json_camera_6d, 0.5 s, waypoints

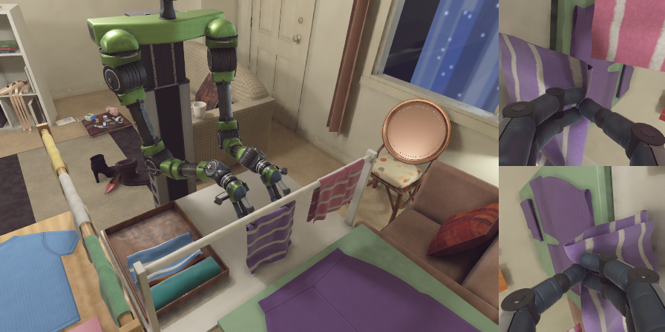R 8 191 1075, 46 87 -16, -33 34 88, 0, tips 0 -5 143, 12 6 146, -12 7 145. L 135 140 1155, 46 87 -16, 41 -37 -83, 0, tips 0 6 142, 12 -6 144, -12 -6 144. Base. Camera 1004, 5 -80 -59
{"right": {"position": [0.008, 0.191, 1.075], "rotation": [-0.825, 0.351, -0.444, -0.331, 0.338, 0.881], "gripper": 0.000, "thumb": [0.000, -0.005, 0.143], "index": [0.012, 0.006, 0.146], "middle": [-0.012, 0.007, 0.145]}, "left": {"position": [0.135, 0.140, 1.155], "rotation": [0.787, -0.318, 0.529, 0.410, -0.370, -0.834], "gripper": 0.000, "thumb": [0.000, 0.006, 0.142], "index": [0.012, -0.006, 0.144], "middle": [-0.012, -0.006, 0.144]}, "base": [0.000, 0.000, 0.000]}

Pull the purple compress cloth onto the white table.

{"right": {"position": [-0.088, 0.223, 1.248], "rotation": [-0.818, 0.337, -0.465, -0.388, 0.273, 0.880], "gripper": 0.000, "thumb": [0.000, 0.009, 0.135], "index": [0.012, -0.007, 0.139], "middle": [-0.012, -0.006, 0.139]}, "left": {"position": [0.039, 0.170, 1.327], "rotation": [0.796, -0.325, 0.510, 0.431, -0.287, -0.856], "gripper": 0.000, "thumb": [0.000, -0.007, 0.136], "index": [0.012, 0.004, 0.140], "middle": [-0.012, 0.004, 0.140]}, "base": [0.000, 0.000, 0.000]}
